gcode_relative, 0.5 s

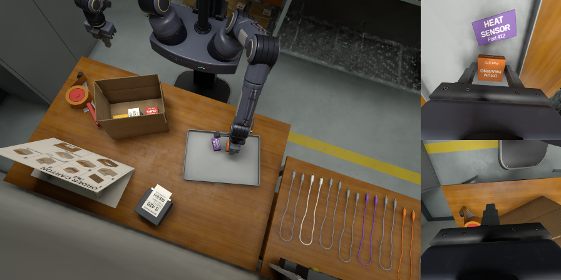R 282 -350 1022, 1 0 -100, 0 100 0, 0. L 495 327 821, 0 0 -100, -98 -18 0, 65. Base. Camera 888 269 1937, -33 -4 -94, -30 95 6

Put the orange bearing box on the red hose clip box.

T2 G91 G1 X-0.1 Y-0.3 Z-0.2 A-0.1 B-0.3 C0.0 S59.2
